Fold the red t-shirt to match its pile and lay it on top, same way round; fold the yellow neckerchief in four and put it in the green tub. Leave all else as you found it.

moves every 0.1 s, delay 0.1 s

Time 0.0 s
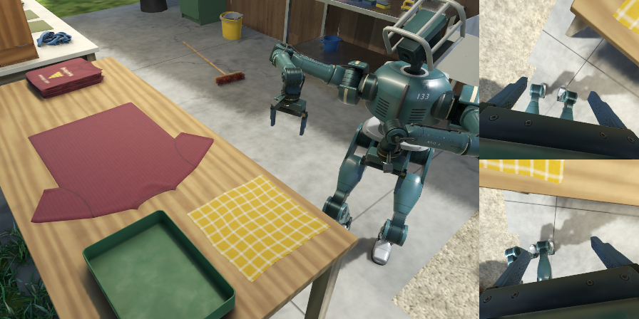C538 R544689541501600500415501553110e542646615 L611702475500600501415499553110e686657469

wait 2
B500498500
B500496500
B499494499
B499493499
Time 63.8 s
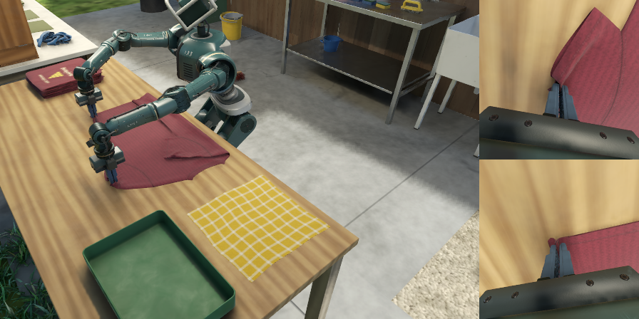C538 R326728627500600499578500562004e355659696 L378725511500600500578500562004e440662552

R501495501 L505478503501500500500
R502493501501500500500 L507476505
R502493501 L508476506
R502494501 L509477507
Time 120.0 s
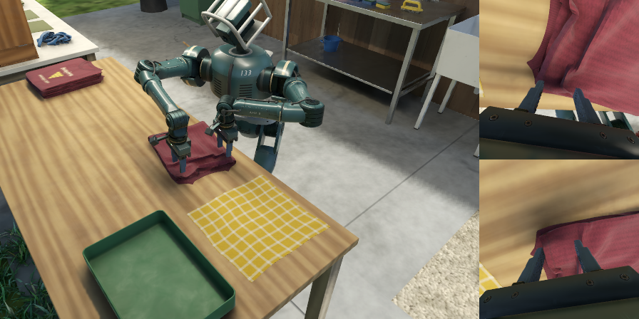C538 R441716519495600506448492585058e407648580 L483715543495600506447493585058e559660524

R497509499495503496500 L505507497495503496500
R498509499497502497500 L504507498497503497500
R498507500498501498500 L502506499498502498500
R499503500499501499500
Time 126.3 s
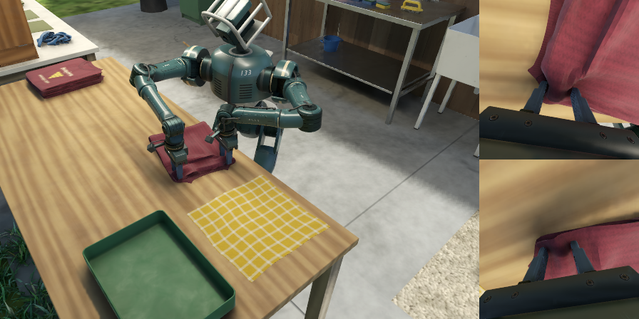C538 R439726520497600503451496587042e403653582 L483725543496600504451495587044e559665524

R499505501501500500493 L501503500500500499490
L501504500500500499490
R499504501
hold
R500505501501500501490 L501504499501500499492
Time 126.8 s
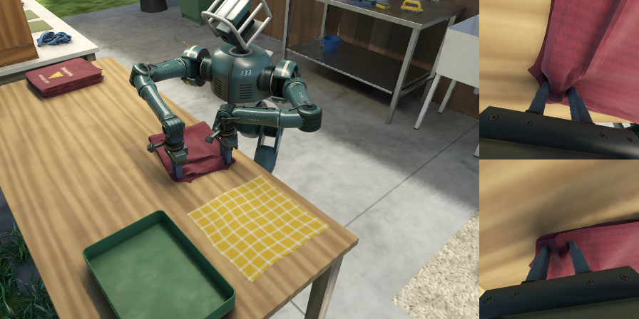C538 R439726520497600503451496587036e403653582 L483725543496600504451495587035e559665524

hold
L501504500
R499504501
R499504501501500500493 L500503500500500500491
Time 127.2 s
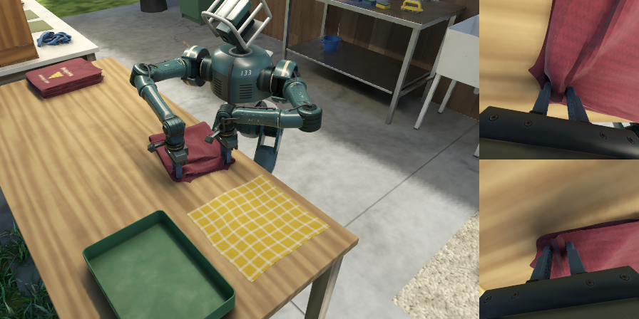C538 R439726520497600503451496587026e403653582 L483725542497600505451494587028e559665524

R499505501
L501504500
hold
R499504501501500500490 L501504500500500499490
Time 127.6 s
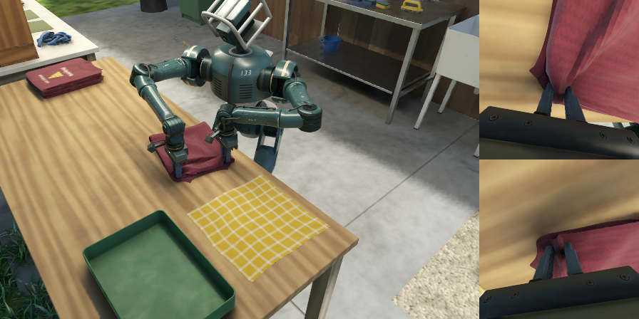C538 R439726520497600503451496587020e403653582 L483725542496600504451494587020e559665524

R499505501501500500490 L501504500500500499490
R499505501501500500494 L501504500500500499493
R499505501501500500494 L501504500500500499493
L501505500500500499495
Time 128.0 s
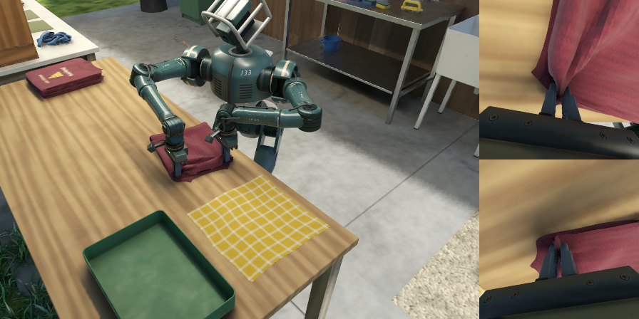C538 R439726520497600503451496587007e403653582 L483725542496600504451495587010e559665524

L501504500500500499495
L501504500500499499495
hold
hold
L501504500501500500500
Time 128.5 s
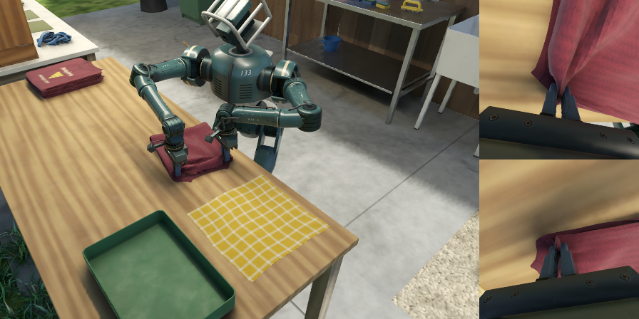C538 R439726520497600503451496587007e403653582 L483725543497600504451495587010e558665524

hold
hold
R499504501
hold
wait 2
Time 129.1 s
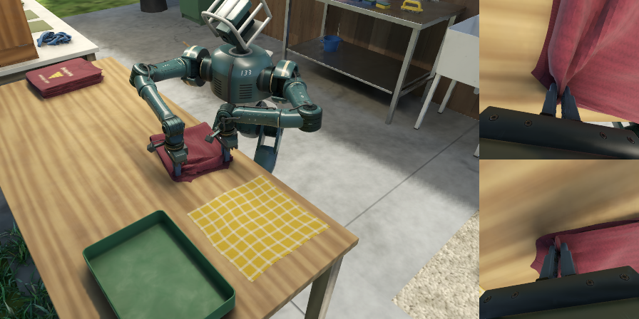C538 R439726520497600503451496587007e403653582 L483725542496600504451494587009e559665524

L501503499
R500505500
L501504500
hold
hold
R499504501 L501504500500500499500
hold
hold
hold
R500505500
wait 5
R499504501
hold
hold
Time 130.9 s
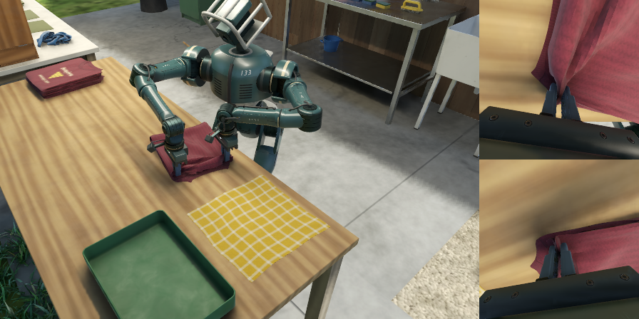C538 R439726520497600503451496587007e403653582 L483725543496600504451495587009e559665524

hold
L501503500
R500505500
L501504500
hold
hold
hold
hold
hold
R499504501
hold
hold
hold
hold
R500505500
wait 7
R499502501 L501502500
R499499501 L501500500
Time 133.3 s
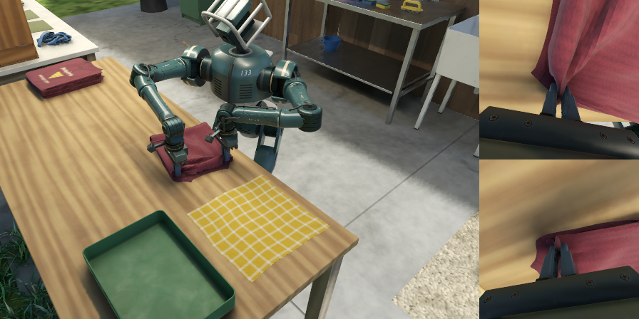C538 R439726520497600503451496587007e403653582 L483725543496600504451495587009e559665524

R499496501500499500500 L500496500499499498500
R500492501499499499500 L500492501
R499487501 L500489501498500498500
R499485502499500499500 L499487502498500498500
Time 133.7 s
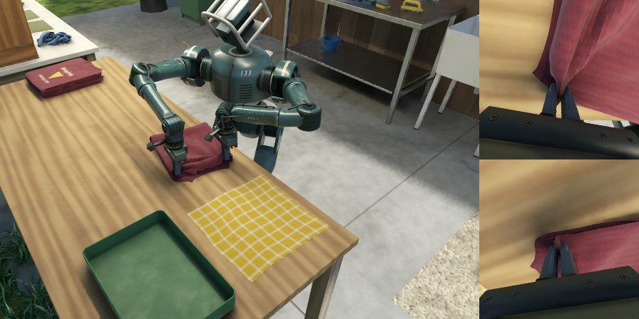C538 R438724521498600503450497587007e402651583 L483722543498600503451496587009e558663524

R499484502 L499485502
R499485503499500499500 L498485502499500499500
R499485502 L498485502
R498485502 L498485503
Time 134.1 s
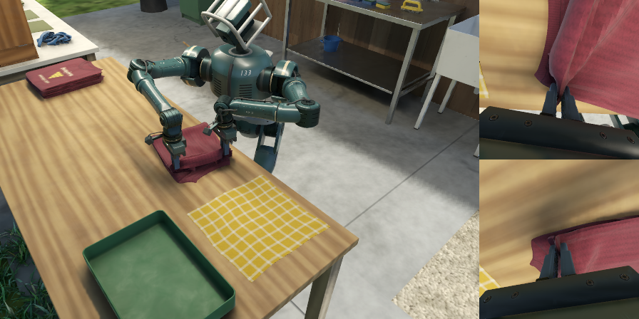C538 R438717522499600501450498587007e400648585 L483716544500600501451499587009e556659524

R498486503 L498486503499499499500
R499489503 L499489503
R499492502500500499500 L499491502
R500494501 L499494500
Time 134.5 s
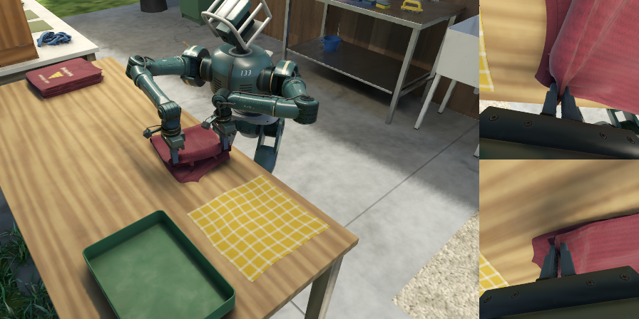C538 R437712522499600501450499587007e400646587 L482711545501600500450500587009e554657524

R500497501 L499497500
L500499500
hold
hold
hold
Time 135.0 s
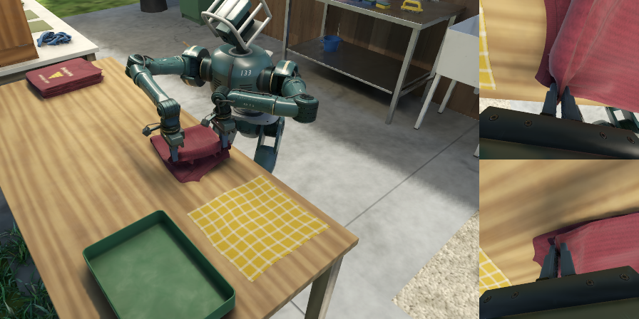C538 R437710523500600501450499587007e399646587 L482710545501600500450500587009e554656524

hold
R500502499 L500502500
R500505498 L501505499
R501508498500500501500 L502509498
R502511497 L502511497500501501500
R503513496 L502513497
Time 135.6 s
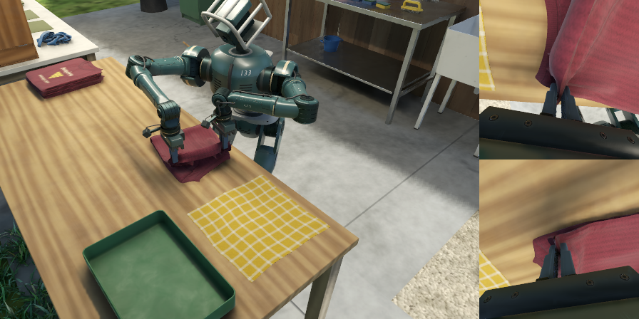C538 R437713522499600501450499587007e400647586 L482712544501600500450500587009e555658524

R502515496 L502514497501500501500
R501515497500501501500 L502515497501500501500
R501515497501501502500 L501515497501500502500e505505500
R501514498 L501515498502500502500
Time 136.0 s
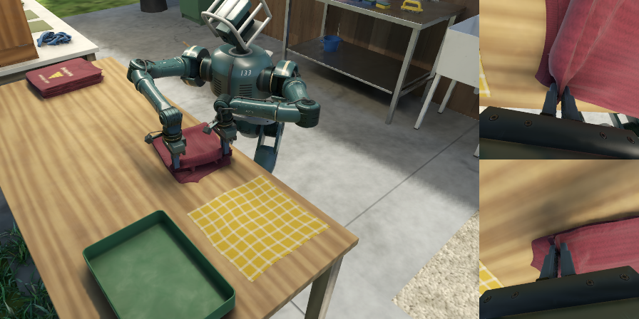C538 R438719521498600501451498587007e402650584 L483718543499600502451498587009e557661524

R501513499502500501500 L501512499
R500509499 L501509499501500501500
R500506499 L500506500
R500504500 L500504500
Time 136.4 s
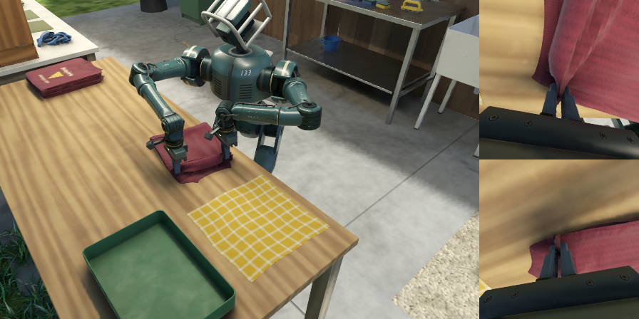C538 R438723520497600503451495587007e403653582 L483723543497600504451495587009e559664524

R500502500
hold
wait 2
R501501499
R501501498501500501508
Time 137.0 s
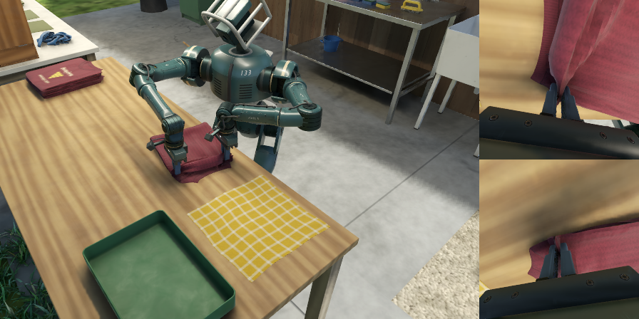C538 R439724520497600503451496587007e403653582 L483723543497600504451495587009e559664524

R502501497
R502500496501499501519
R503500495
R504499494501500500517
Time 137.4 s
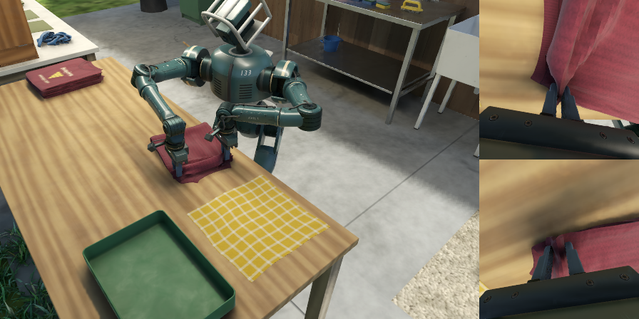C538 R439724518496600505451494587028e406653580 L483723543497600504451495587009e559664524

R504500494
R503499494501500501517
R504500495
R504500495501500501514
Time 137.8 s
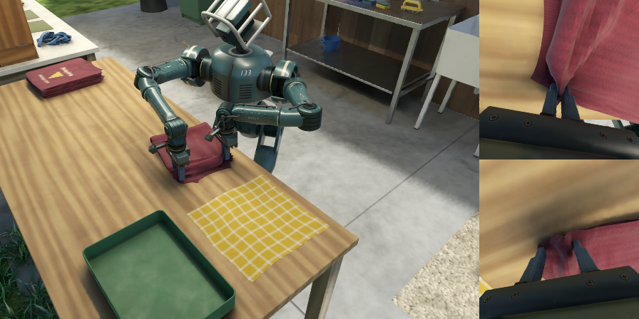C538 R441724516495600506451492587053e409654578 L483723543497600504451495587009e559664524

R503500495
R503499495500500500506
R502500496500500500500
R502500497
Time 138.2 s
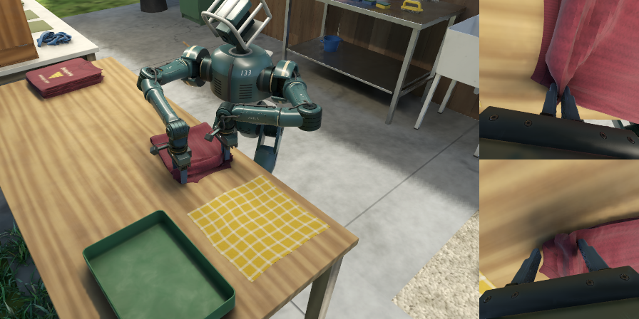C538 R442724514495600507451491587068e412655576 L483723543497600504451495587009e558664524

hold
hold
hold
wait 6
R499498502
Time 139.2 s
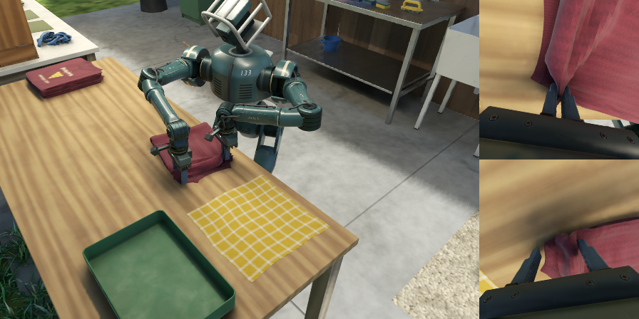C538 R442724514494600507451491587068e412655576 L483723543497600504451495587009e559664524

R499496503501500501497
R499495505
R500496507501500501495
R498499509
